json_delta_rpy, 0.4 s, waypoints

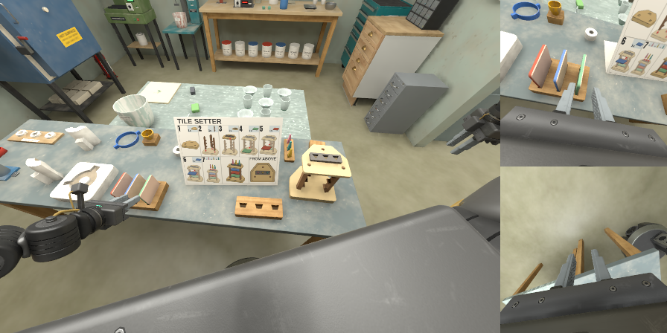R 321 -818 236, 1 1 -100, -85 53 -1, 30. L 454 314 151, 70 -26 -67, -35 -94 0, 32. Base. Camera 118 -17 673, 57 -15 -81, -25 -97 0

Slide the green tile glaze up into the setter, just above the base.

{"right": {"position": {"x": 2.1, "y": -1.3, "z": -1.8}, "rotation": {"roll": 0.0, "pitch": 0.1, "yaw": 0.0}}, "left": {"position": {"x": 58.0, "y": -13.8, "z": -46.0}, "rotation": {"roll": -0.7, "pitch": -1.8, "yaw": -0.3}}}
